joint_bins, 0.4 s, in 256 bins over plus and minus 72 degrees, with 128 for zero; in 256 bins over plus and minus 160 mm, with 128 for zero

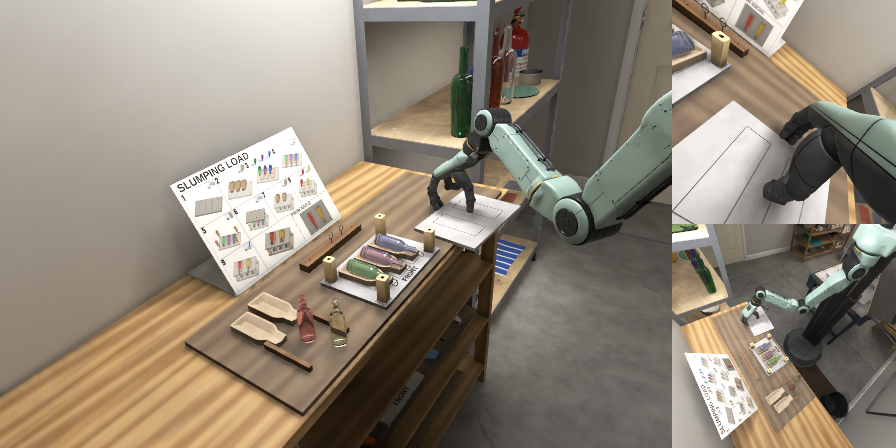R joints 41 25 89 14 -88 -29, 574 -368 43, -14 2 -99, 97 -17 -14, 78, tips 19 7 149, 31 103 150, 8 104 150, -13 48 80. Torso joints 672. Base. Camera 219 786 697, 47 -72 -50, -86 -50 -10

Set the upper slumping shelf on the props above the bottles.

132 124 144 134 125 127 175 128 128 128 128 130 128 128 129 128 128 128 128 128 128 128 128
